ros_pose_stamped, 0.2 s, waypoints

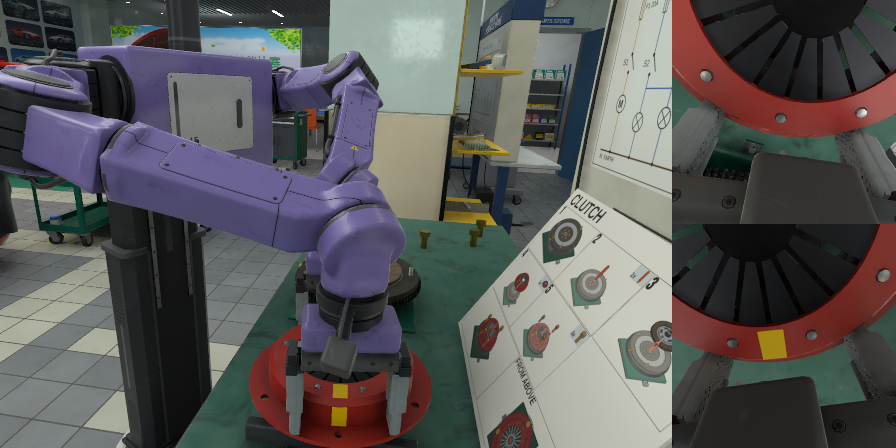R 624 -248 66, 0 -2 -100, 79 61 -1, 94. L 513 -104 66, -1 2 -100, -79 -61 0, 94. Base. Camera 823 -564 401, -54 78 -30, 81 58 4
right_pose: {position: {x: 0.6238, y: -0.2485, z: 0.0660}, orientation: {x: 0.441, y: 0.897, z: -0.007, w: 0.006}}
right_gripper: {position: 0.0940}
left_pose: {position: {x: 0.5134, y: -0.1039, z: 0.0661}, orientation: {x: -0.897, y: 0.442, z: 0.009, w: 0.007}}
left_gripper: {position: 0.0940}
base: {forward: 0.0000, left: 0.0000, turn_left: 0.000}

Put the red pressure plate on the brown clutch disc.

right_pose: {position: {x: 0.6035, y: -0.2365, z: 0.1108}, orientation: {x: 0.513, y: 0.858, z: 0.000, w: -0.002}}
left_pose: {position: {x: 0.5221, y: -0.1001, z: 0.1125}, orientation: {x: -0.861, y: 0.509, z: 0.000, w: 0.001}}
left_gripper: {position: 0.0934}
base: {forward: -0.0002, left: 0.0000, turn_left: 0.000}
